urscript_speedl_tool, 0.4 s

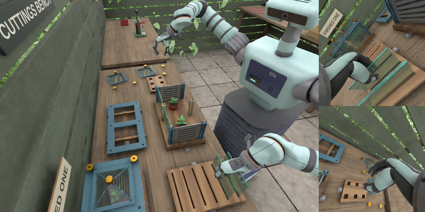R 8 398 833, 0 100 0, -95 0 30, 29, tips 13 19 104, 20 60 105, 6 60 105. L 234 609 259, -1 100 0, 98 1 19, 11, tips 13 -28 104, 20 -53 105, 5 -51 105. Base. Camera 690, -1 69 72, 100 1 0

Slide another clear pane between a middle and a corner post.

speedl(in_tool([0.000, 0.000, 0.000, 0.00, 0.00, 0.00]), a=5) # right
rq_move(164) # right
set_thumb([0.000, 0.000, 0.000]) # right
set_index([0.000, 0.000, 0.000]) # right
set_middle([0.000, 0.000, 0.000]) # right
speedl(in_tool([0.000, 0.000, 0.000, 0.00, 0.00, 0.00]), a=5) # left
rq_move(253) # left
set_thumb([0.000, 0.000, 0.004]) # left
set_index([0.000, 0.014, 0.002]) # left
set_middle([0.000, 0.012, 0.003]) # left
set_base([0.000, 0.000, 0.000])
